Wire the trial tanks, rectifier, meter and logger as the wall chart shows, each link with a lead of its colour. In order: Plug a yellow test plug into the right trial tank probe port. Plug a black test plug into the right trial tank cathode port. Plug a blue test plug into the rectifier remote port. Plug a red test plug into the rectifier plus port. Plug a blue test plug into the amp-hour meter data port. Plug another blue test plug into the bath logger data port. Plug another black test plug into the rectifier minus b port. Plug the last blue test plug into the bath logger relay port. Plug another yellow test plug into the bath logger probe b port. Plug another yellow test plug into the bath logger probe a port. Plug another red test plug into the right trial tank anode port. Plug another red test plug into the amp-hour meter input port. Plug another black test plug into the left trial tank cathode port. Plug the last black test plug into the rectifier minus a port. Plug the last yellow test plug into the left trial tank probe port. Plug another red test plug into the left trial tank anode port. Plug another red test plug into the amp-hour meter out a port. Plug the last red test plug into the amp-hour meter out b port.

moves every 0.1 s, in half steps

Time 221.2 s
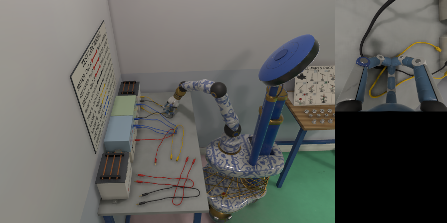C539 R494785599449586491444475579000t500493635i506504635m493505635e571701544

R500502500t500512491
R500504500
R500504500
R500504500
hold
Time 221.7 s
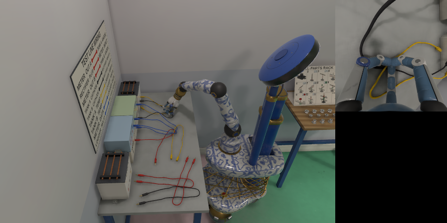C539 R494786599449586491444474578000t500494635i505504634m493505635e571701544

hold
R500502500
R500500500
R500494500500500500500
R500490500
hold
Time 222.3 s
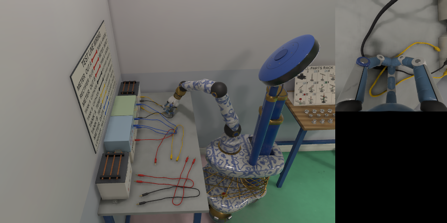C539 R494784599449586492444474578000t500494635i505504634m493505635e572701544

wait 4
R499500498
hold
hold
R501498502
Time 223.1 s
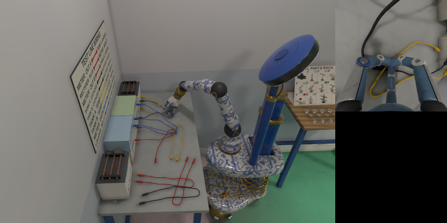C539 R494784598449586491444474578000t500494635i505504634m493505635e572701544

R505498509
R511496520
R514494529
R517494534
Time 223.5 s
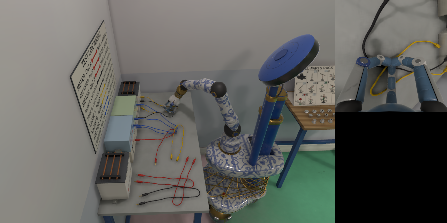C539 R496783602449586491444474578000t500494635i505504634m493505635e572701545

R520496538
R520496538
R520496538
R520498538
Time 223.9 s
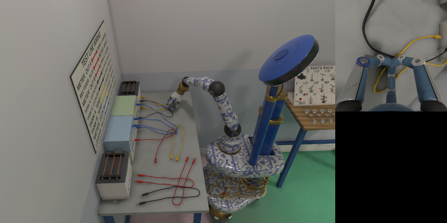C539 R500782611449586491444474579000t500494635i505504634m493505635e570702549

R520498538
R520498538
R516500531
R511500522i487492489m514491488
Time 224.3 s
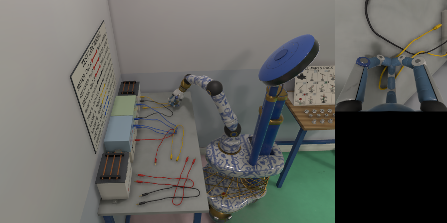C539 R504782619449586491444474578000t500494635i505504634m493505635e567704553

R506500513t500506493i493495492m509494491
Rt500495496i504501496m498500495
Rt500488499i511506498m491504498
Rt500487501i511506500m490506500
